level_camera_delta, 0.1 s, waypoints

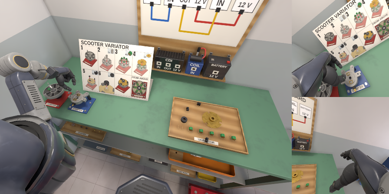R 484 292 89, 1 87 49, 69 -36 63, 96, tips 15 -12 123, 21 106 124, 4 106 125, -13 107 122, -28 104 102. L -370 468 442, 9 100 -2, -21 0 -98, 12, tips 15 -28 124, 15 -66 126, 6 -43 74, -10 -40 66, -21 -40 59. Base. Head 18 52. Camera 1423, 0 78 62, 100 0 0

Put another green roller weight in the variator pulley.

R500500500500500500500 L550500490498500494499t500501500i500500499m500499499r500500499l500500500 B500500500 E500500
